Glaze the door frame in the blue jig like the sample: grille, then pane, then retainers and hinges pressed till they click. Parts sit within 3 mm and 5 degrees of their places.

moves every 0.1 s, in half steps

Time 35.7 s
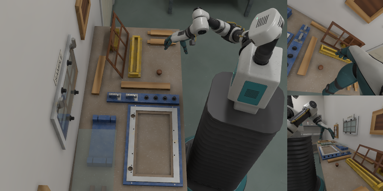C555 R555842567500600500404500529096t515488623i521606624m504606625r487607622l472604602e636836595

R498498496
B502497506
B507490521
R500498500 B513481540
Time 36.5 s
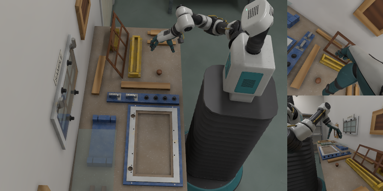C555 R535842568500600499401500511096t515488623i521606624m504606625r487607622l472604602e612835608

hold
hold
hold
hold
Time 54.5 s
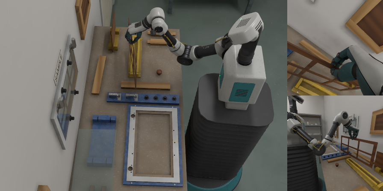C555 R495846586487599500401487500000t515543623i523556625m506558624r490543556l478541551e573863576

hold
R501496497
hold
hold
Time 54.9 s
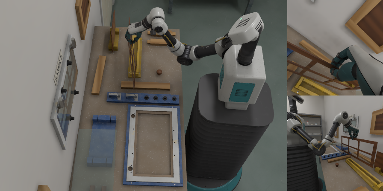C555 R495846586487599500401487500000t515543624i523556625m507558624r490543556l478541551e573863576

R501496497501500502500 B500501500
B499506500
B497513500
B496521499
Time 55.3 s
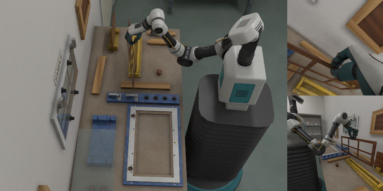C555 R495846584487599500401487500000t515543624i523556625m507558624r490543556l478541551e573863573

R504492488 B495528499
B494536499
B492542499
B491548498
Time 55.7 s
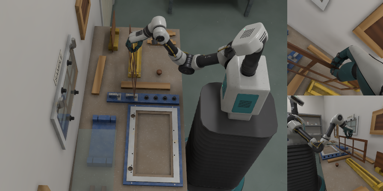C555 R497846567486599500401486501000t515543624i523556625m507558624r490543556l478541551e574863559

B490552498
B490557498
B489560498
B488563498
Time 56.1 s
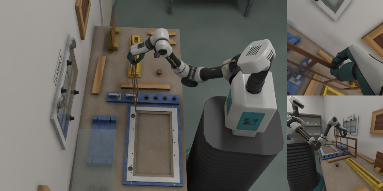C555 R499846548486599500401486501000t515543624i523556625m507558624r490543556l478541551e577863537

B488566498
B488568497
B487569497
B487569497
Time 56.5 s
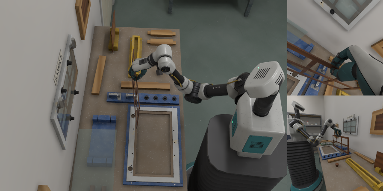C555 R502846517487599500401487502000t515543624i523556625m507558624r490543556l478541551e580863509

Rt503512495i499493498m499494497 B487567498
B488566498
B488563498
B489560498
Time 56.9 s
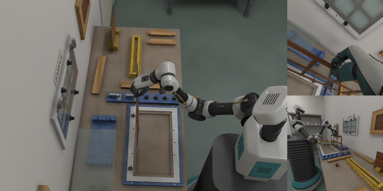C555 R504846491486599500401486503000t516543623i524556625m506557624r490543556l478541551e582863483

Ri498491496 B490556498
B491552498
B491546498
B492539499
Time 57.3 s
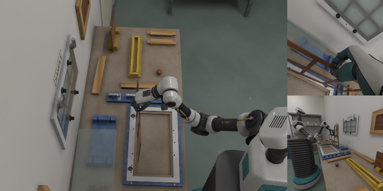C555 R506846470487599501401487503000t516542623i523556625m506557624r490543556l478541551e584863461

B494533499
B495527499
B496520499
B498513500
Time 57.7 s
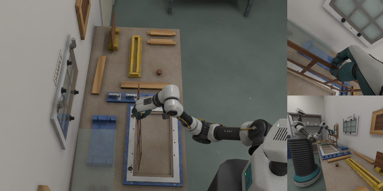C555 R507846460487599501401487503000t516542623i523556625m506557624r490543556l478541551e585863450

hold
hold
hold
hold
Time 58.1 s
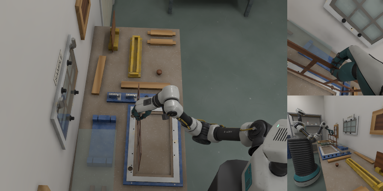C555 R506846460487599500401487503000t516542623i523556625m506557624r490543556l478541551e585863448

hold
hold
hold
hold
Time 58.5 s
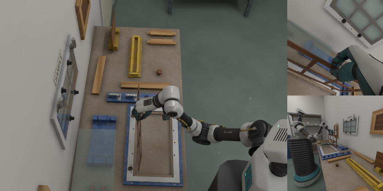C555 R507846460486599500401486503000t516542623i523556625m506557624r490543556l478541551e585863448

hold
R502504496500502500500
R504514495
R506532491500506500500
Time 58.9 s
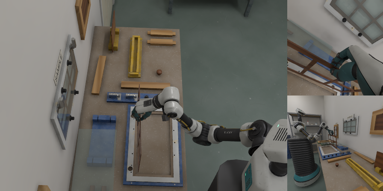C555 R507848459487599500401487504000t516542623i523556625m506557623r490543556l478541551e585864447

R507544490501508502500
R506550491501510502500
R504544492
R501534494500504500500
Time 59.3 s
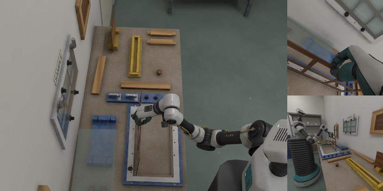C555 R507857458486599501401486509000t516542623i523556625m506557623r490543556l478541551e590869443

R499528496
R500522497
R500516497t501512495i499492497m500494497
R500508497
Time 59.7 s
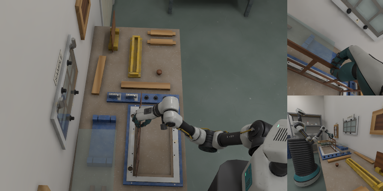C555 R507861458486599501401486510000t516542623i524555625m506557623r490543556l478541551e593872442

R500506497
R504506499501500502500
R508506501500500503500
R511506509501500504500
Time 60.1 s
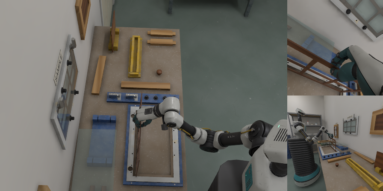C555 R508861458484599501402484510000t516543623i524555625m507557623r490543556l478541551e594872442

R513506518501500504500
R515506517500500507500
R519508509499500508500
R526506496501500514500
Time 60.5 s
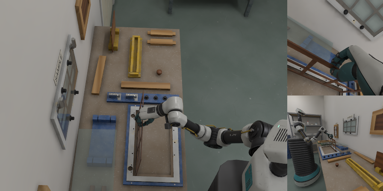C555 R510862460479598501403479510000t516542623i524555625m507557623r490543556l478541551e600873447

R535508490502500516500
R540510491501500519500
R545514494501500522500
R556522496502500526500
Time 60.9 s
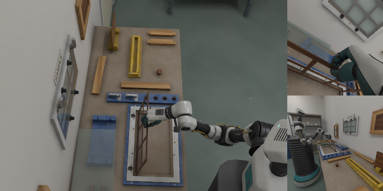C555 R517864460466594502406466510000t516542623i524555625m507557623r490543556l478541551e615877452

R568532495501500532500
R572542494500500534500
R571550496500500534500
R563552494501500529500
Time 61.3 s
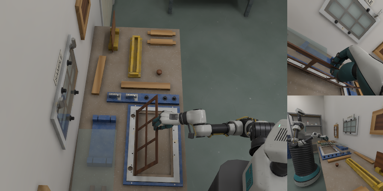C555 R529871460447585503416447510000t516542623i524555625m507557623r490543556l478541551e646872462

R553552494501498522500
R547550493500498517500
R543550494501498512500t501510497i498494498m499496499
R540554493502500506500t500503499i499498500m500499500
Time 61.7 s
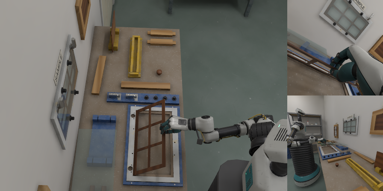C555 R538880459438579503422438509000t515541624i523555624m506556623r490543556l478541551e664866463

R535556494504500502500t500499500i500501500m500502500
R531558495505502496500t500498499i501504500m501504500
R525558497505504494500t500497499i501506500m500506500
R518556497501506492500t500491499i500508500m500507501r500498504l501498502
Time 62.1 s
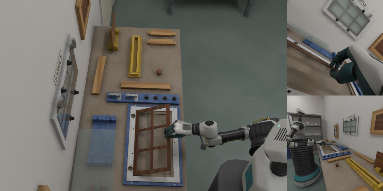C555 R544891459440580507421439509008t515537623i524559625m507561623r490543556l478541551e671865458

R516556495500506490500t500490500i500507500m500504501r500499503l500498505
R515550497499506488500t500490501i500504501m500502502r500498507l500499504
R513542498499506488500t500493501r500500504l500499506
R510528497r500500504
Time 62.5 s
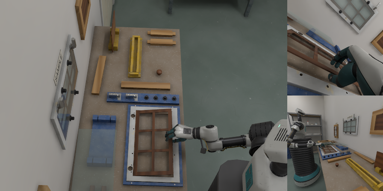C555 R548901459445583508418445512024t515525624i524565626m507564625r490541562l478539557e673870449

R510518497498500494500r500500502l501500504
R512510496500498493500t500501500r500500502l501500502
R514504495499496491500t500503500
R515502494500496490500t500504500r500500502
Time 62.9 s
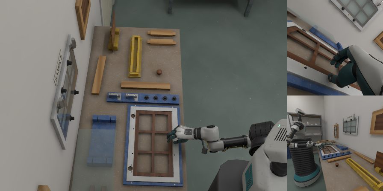C555 R551903458449586507415449512023t515526624i524565626m507564625r490541565l479539559e674869448

R513500493498496487500r500499501
R501500494499496481500t500502500
R488498494498496477500r500499501
R481498494499496481500t500501500
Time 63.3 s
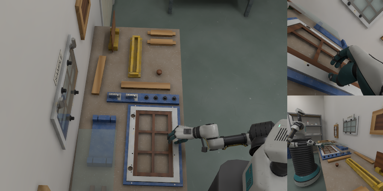C555 R551904457459591505409459510020t515529624i524565626m507564625r490540566l479539559e673868451

R479498495499496488500
R480498497499496496500
R479498498500494497500
R483500500
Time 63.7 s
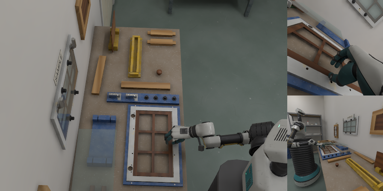C555 R548904457463593503408462507020t515529624i524565626m507564625r490540566l479539559e668871451

R484502499
R492504499
R496504498
hold
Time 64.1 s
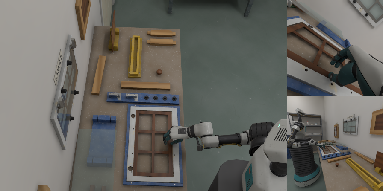C555 R546905457463593503408463507020t515529624i524565626m507564625r490540566l479539559e666872450

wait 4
R499500498
R497500500
hold
hold
R498496497
R496490498500498497500t500496500i500503500m500504500
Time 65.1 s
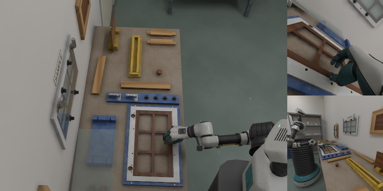C555 R546905457463593503407463507019t515530624i524565626m507564625r490540566l479539559e666872451

R492478496499496496500
R484468492498492494500t500495500i499504500m500505500
R468464479499490498500
R448466469500488503500i500502500
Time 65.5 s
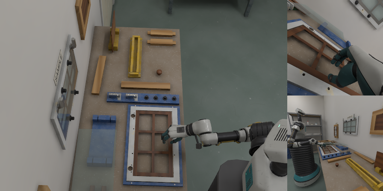C555 R544901456465594501406465503029t515525624i523568626m507569625r490540566l479539559e663872454

R423472455498486511500
R407476444497484517500
R398480438497484520500
R395480437496484522500
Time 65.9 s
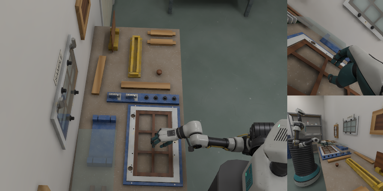C555 R528896447457590496410457495030t515524624i524569626m507569625r490540566l479539559e646883439

R397482439496484522500
R397482439498484524500
R395482437498484524500
R395482437498484524500
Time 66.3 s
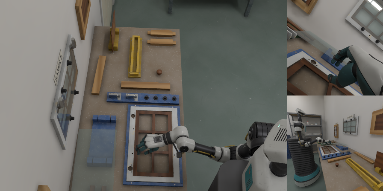C555 R508893435445583489418444487030t515524624i524569626m507569625r490540566l479539559e628886426

R397482439496484522500
R402486443496484522500
R416498452497488517500
R431510463498492514500
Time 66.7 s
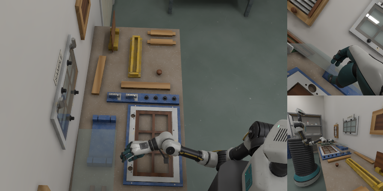C555 R490891425437575482427434481030t515524624i524569626m507569625r490540566l479539559e612884419

R452526478499496508500
R467536489
R479542495
R484538499
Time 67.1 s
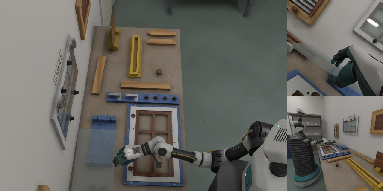C555 R481897421434572480431431479030t515524624i524569626m507569625r490540566l479539559e606882419

R490528500
R494516499
R499506498
hold
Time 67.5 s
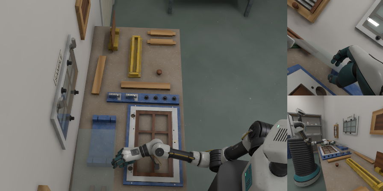C555 R479902421434572480431431479030t515524624i524569626m507569625r490540566l479539559e604882420

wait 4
R503496498
hold
hold
hold
R493498497501498502500
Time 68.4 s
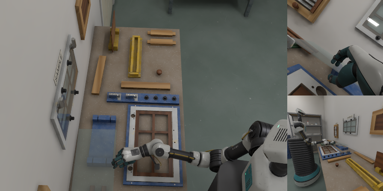C555 R479902421434572480431431479030t515524624i524569626m507569625r490540566l479539559e605882420

R486500498
R474502499
R469502498500498500500
R466500497
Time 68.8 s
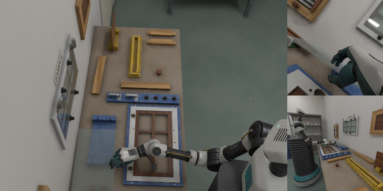C555 R475903421433572479432430478030t515524624i524569626m507569625r490540566l479539559e600880421

R472496498t500501500i500498500
R479490498500502500500t500507499i499495499m500497499r500500499
R489482498500504500500t500505500i500494500m500495500r499500500
R493470497500508500500t500504500
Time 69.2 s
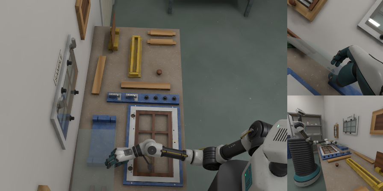C555 R470902421434572479431430479023t515528624i523565625m507567625r490540566l479539559e596878421

R496464498502510499500t500498500m500496500
R495456496502512499500t500506498i499498499m500499499r500500499l500500499
R494454499502512496500t501514496i499495498m499496498r501500497l500500497
R493452497501512494500t502521494i498492497m499494497l501500497
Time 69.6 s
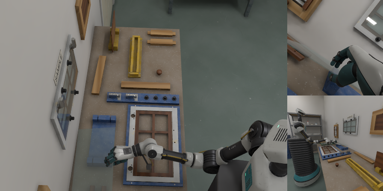C555 R469895421433573484429431483016t515532623i523562625m506563624r490540565l479539558e595878416

R493454500503512493500t502520493i499492497m499493497r500500497
R493456500503512493500t502516494i499492497m500493497r500500497l501501497
R492458503503512493500t501512495i499491497m500494498
R487454502502512489500i499490497r500500497
